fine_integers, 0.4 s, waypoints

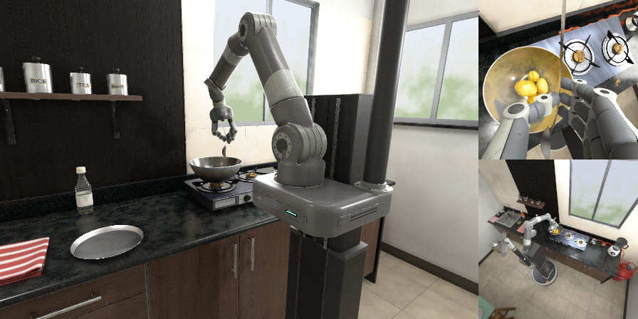R -79 -632 1180, -33 -22 -92, -87 46 21, 0, tips 0 -9 173, 30 11 176, 0 11 176, -30 9 176. Base. Camera 585 495 1346, -54 -81 -21, -83 55 1
-7880,-63189,117970,14568,-23147,75,0,0,-872,17262,3034,1071,17601,0,1081,17641,-3034,947,17612,0,0,0

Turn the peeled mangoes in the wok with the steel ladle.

-7528,-65902,118979,8088,-23504,-520,0,0,632,16559,3034,-106,17061,0,-256,17008,-3034,-179,17061,-2,-4,-3
